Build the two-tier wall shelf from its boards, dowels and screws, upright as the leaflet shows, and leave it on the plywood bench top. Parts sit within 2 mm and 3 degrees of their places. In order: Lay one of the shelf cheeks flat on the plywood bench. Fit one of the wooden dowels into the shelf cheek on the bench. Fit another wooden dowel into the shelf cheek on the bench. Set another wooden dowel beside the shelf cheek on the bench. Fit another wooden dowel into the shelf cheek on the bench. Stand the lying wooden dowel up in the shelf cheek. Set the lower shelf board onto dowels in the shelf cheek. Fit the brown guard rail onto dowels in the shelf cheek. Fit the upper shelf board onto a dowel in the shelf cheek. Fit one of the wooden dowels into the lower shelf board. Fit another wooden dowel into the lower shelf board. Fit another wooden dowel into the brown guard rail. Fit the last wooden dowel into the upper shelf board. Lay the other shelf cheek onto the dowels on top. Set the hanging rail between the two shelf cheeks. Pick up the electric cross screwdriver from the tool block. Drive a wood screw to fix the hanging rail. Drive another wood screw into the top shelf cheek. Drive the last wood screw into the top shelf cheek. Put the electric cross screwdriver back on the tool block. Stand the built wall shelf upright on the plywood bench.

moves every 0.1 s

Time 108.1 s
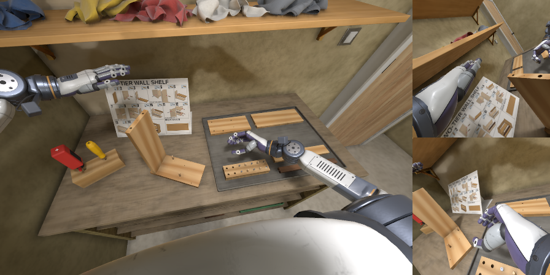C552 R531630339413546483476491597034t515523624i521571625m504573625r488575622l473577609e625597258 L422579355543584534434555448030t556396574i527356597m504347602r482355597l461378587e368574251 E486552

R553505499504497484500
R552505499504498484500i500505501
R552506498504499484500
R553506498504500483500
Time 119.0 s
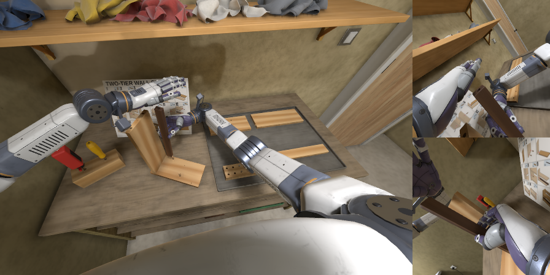C552 R459616344470498405405497530019t512528624i521561625m504562625r487563622l473558609e538605315 L467589354540584537438555444030t556396574i527356597m504347602r482355597l461378587e375576265 E486552

R500497500498500497500
R499498500498500496500
R499500500498501495500
R500503500498501496500t511555465m501483491
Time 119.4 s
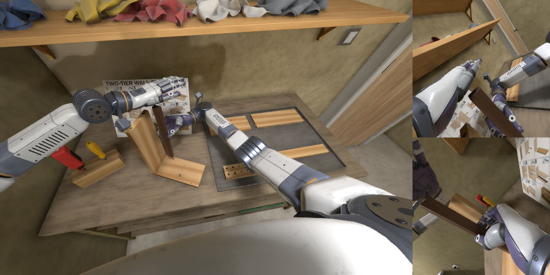C552 R459615344469497405405503531019t512528624i521561625m504562625r487563622l473558609e539606314 L466589354540584537438555444030t556396574i527356597m504347602r482355597l461378587e375576265 E486552

R501505500499500497500
hold
hold
R499500500
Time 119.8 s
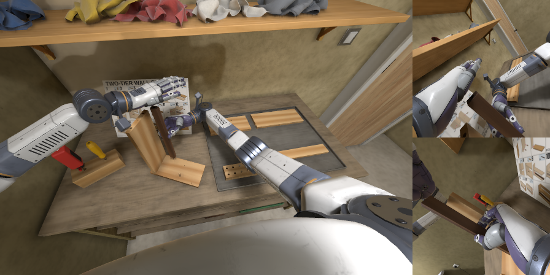C552 R459616344469497405405506531019t513528624i521561625m506562625r487563622l473558609e539606314 L466589353540584537438555444030t556396574i527356597m504347602r482355597l461378587e375576265 E486552

hold
R500500500
R500499500
R500496500501500501500
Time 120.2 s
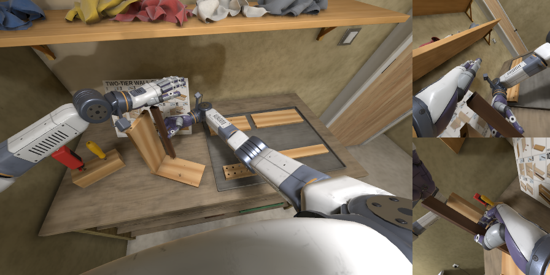C552 R459616344469497405405506531019t513528624i521561625m506562625r487562622l473558609e539605314 L466589354540584537438555444030t556396574i527356597m504347602r482355597l461378587e375576265 E486552

R500496500501500502500
R500500500502500503500t511555465m499484492
hold
R500501500
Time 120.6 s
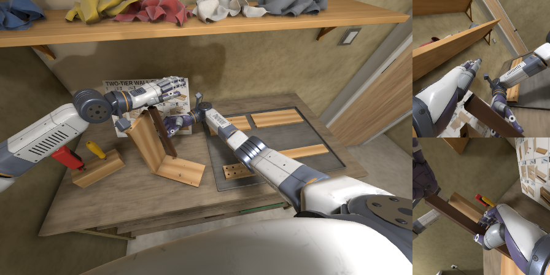C552 R459616344469498405405502531019t516527624i521561625m504561624r487560621l473558609e538605314 L466589354540584537438555444030t556396574i527356597m504347602r482355597l461378587e375576265 E486552

hold
hold
Rt507556465i499463479m501485493
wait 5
R500500500500500501500
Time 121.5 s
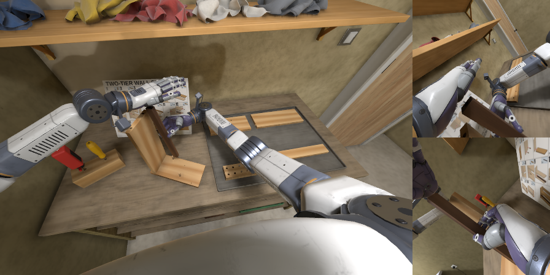C552 R459616344469498405405502531019t516527624i520561625m504561624r487559621l473558609e538605314 L466589354540584537438555444030t556396574i527356597m504347602r482355597l461378587e375576265 E486552

R500500500500500502500
R499500500500500504500
R499500500500500504500
R499500500501499504500
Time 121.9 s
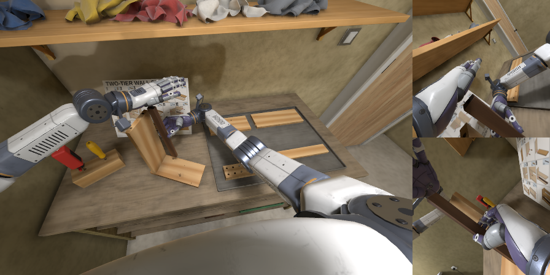C552 R459616344469497405405498531019t516527624i520561625m504561624r487559621l473558609e537605314 L466589354540584537438555444030t556396574i527356597m504347602r482355597l461378587e375576265 E486552

R500500500501499504500
R500500500500499505500t506556465i499463478m501486493
R500501500500499505500
hold
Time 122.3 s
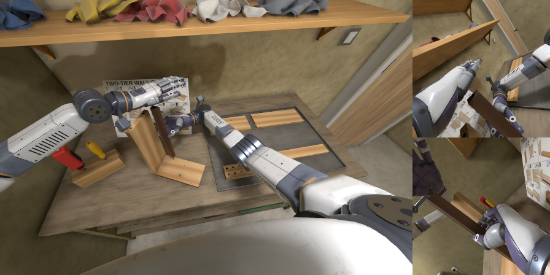C552 R459616344471495404405492530019t516527624i520561625m504561624r487559621l473558609e534603315 L466589354540584537438555444030t556396574i527356597m504347602r482355597l461378587e375576265 E486552

R500500500500500502500
R500500500500500502500
hold
hold
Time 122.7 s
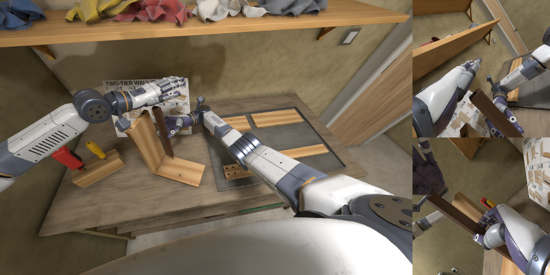C552 R458616344471495404405489529019t516527624i521561625m504561624r487559621l473558609e533602316 L466589354540584537438555444030t556396574i527356597m504347602r482355597l461378587e375576265 E486552

hold
R502500499
R503500499
R503501500
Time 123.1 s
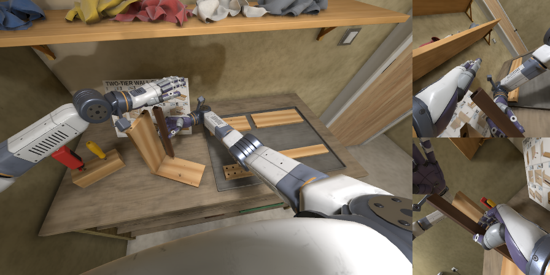C552 R459616344471495404405489529019t516527624i521561625m504561624r487559621l473558609e534603315 L466589354540584537438555444030t556396574i527356597m504347602r482355597l461378587e375576265 E486552

hold
R501500500t505556466m501486494r501495498
hold
hold
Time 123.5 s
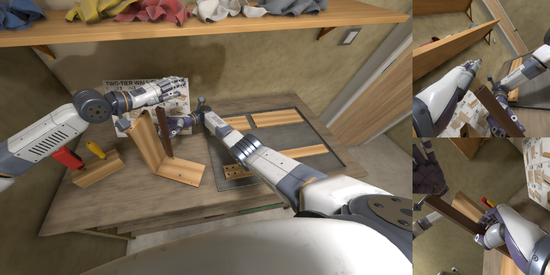C552 R460616344471495404405489529019t514527624i521561625m505561625r488561621l473558609e534603315 L467589354540584537438555444030t556396574i527356597m504347602r482355597l461378587e375576265 E486552

hold
Rm499485493l500512500
hold
hold
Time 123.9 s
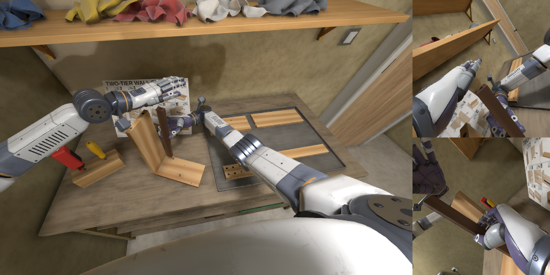C552 R460616344471495404405489529019t514527624i521561625m504561625r488561621l473569610e534603315 L466589354540584537438555444030t556396574i527356597m504347602r482355597l461378587e375576265 E486552

hold
hold
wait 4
R500500500500500499500
R499500500500500498500
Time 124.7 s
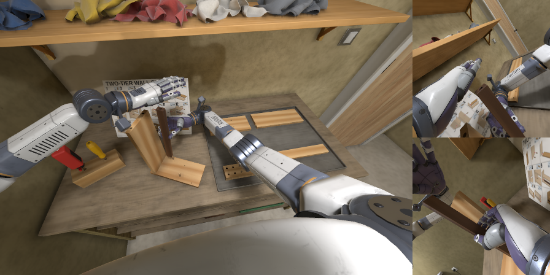C552 R460616344471495404405490529019t514527624i521561625m504561625r488561621l473570610e534603315 L466589354540584537438555444030t556396574i527356597m504347602r482355597l461378587e375576265 E486552

R499500500500500497500
R499499500500499497500
R499499500500499497500
R498499500500499497500
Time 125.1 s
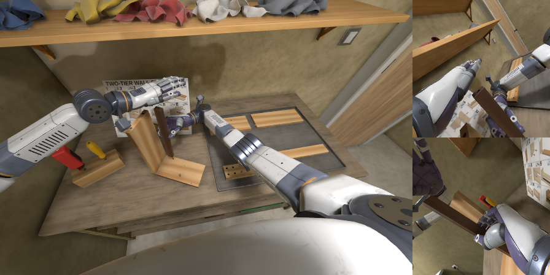C552 R459616344472496404404494528019t514527624i521561625m504561625r488561621l473570610e534603315 L466589354540584537438555444030t556396574i527356597m504347602r482355597l461378587e375576265 E486552

R498500500500500497500
R499499500500500497500
R499500500500499497500
R499499500500499498500
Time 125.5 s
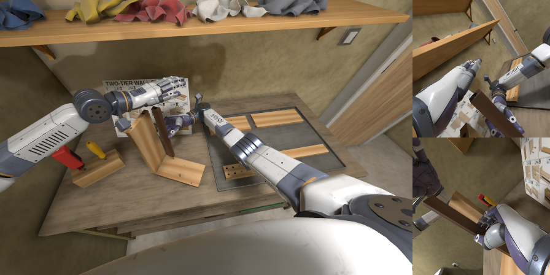C552 R458616344473497404404498527019t514527624i521561625m504561625r488561621l473570610e535603316 L466589354540584537438555444030t556396574i527356597m504347602r482355597l461378587e375576265 E486552

hold
hold
hold
R501501500 L500503501
R501502500 L500507501499500501500
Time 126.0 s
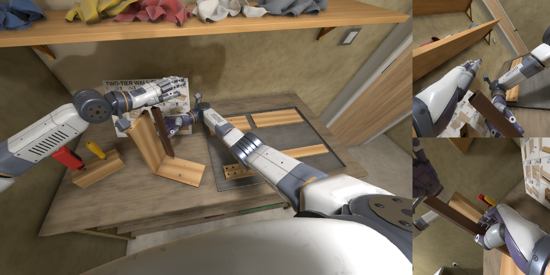C552 R458616344473497404404498527019t514527624i521561625m504561625r488561621l473570610e535602316 L466589354540584537438555444030t556396574i527356597m504347602r482355597l461378587e375576265 E486552

R501503500 L500510501
R500504500 L500510501
R500505500 L500511500
R500505500 L500510500
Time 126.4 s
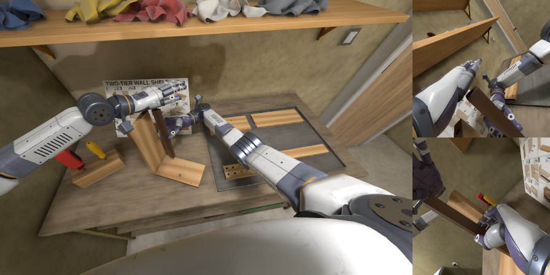C552 R459618344473497404404498527019t514527624i521561625m504561625r488561621l473570610e534602316 L466593354540584536438554443030t556396574i527356597m504347602r482355597l461378587e376578265 E486552

L500509500
L500506500e500500500
R500501500 L500503500e499498500
hold
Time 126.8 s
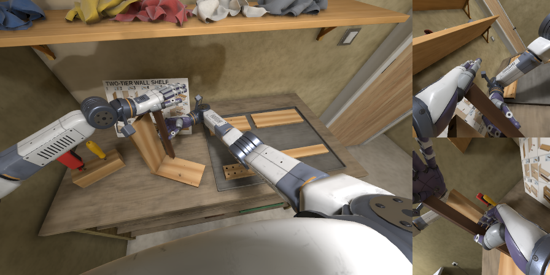C552 R459618344473497404404498527019t514527624i521561625m504561625r488561621l473570610e533602316 L466595354539584536438554443030t556396574i527356597m504347602r482355597l461378587e376578265 E486552

hold
Rt504546478i499471485m501489495r501495498 L500509500
Rt501517496i500490497m500496499r500498499 L500517500
Rt500499500i500501500m500501500r500501500l500501500 L500523500
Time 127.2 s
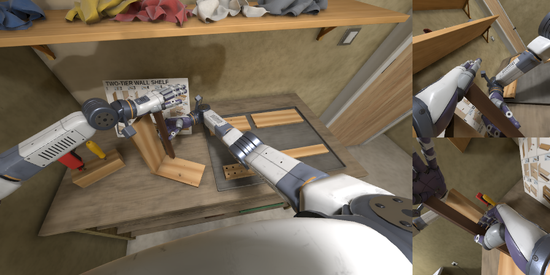C552 R459619344473498404404499528020t512526625i520561625m504562625r488562621l473570610e533602316 L467597354539584537438554443030t556396574i527356597m504347602r482355597l461378587e376579264 E486552

Rt501497500i500503500m500503500r500503500l500504500 L500526501
Rt503496499i500504499m500504499r500505500l500506500 L500529501
Rt503489499i500513499m500514499r500512500l500510500 L501531501
Rt502492500i500514500m500515500r500510500l500507500 L500538501
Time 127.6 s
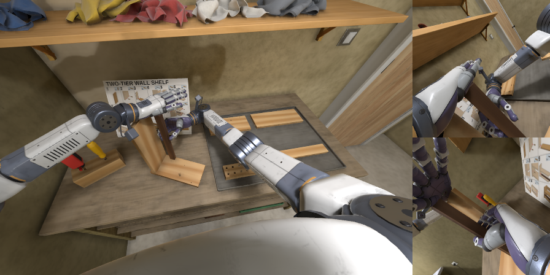C552 R459618345473498404404498527031t514521624i521568625m503566624r488569622l473577610e533602317 L466601355538586535437552442029t555396574i527356597m504347602r482355597l461378587e376580266 E486552

Rt501497500i500508500m501516500l500501500 L501545501
R497502504t500502500i500501500m501515501l500497500 L499501504500500499500
Rt500503500i500498500m501514501 L498502505500500498500
R496502505m501512501 Lt501501500
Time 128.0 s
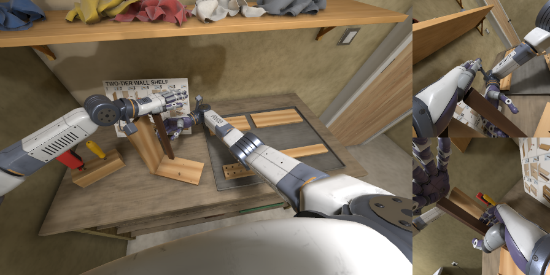C552 R459619344472498404404499528045t515518624i521576625m504580624r488575621l473577610e534602316 L465601354533589530434545440029t555396574i527356597m504347602r482355597l460378587e377578267 E486552

Ri500498500m500505501
Rm500504501 L500501497
Rm500501501 L500501499t499500500
Rm500499501
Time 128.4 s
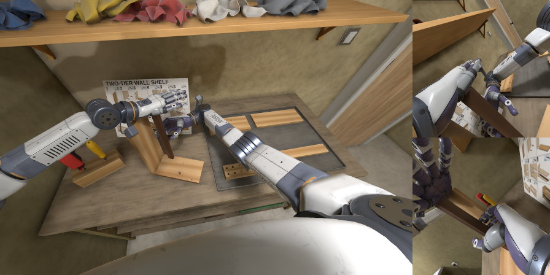C552 R459618345472498404404499528045t515519624i521575625m504583625r488576621l473577610e534602317 L465602355536588533435548441030t555396574i527356597m504347602r482355597l460378587e376580266 E486552

Rm500498501r500499500 L499502502t501500500
Ri501498500m500497501
Rt500497500i501502500m500501500r500503500l500503500 Lt501500500
R500500503t500485500i501516500m500514499r500515500l500515499 L499498499
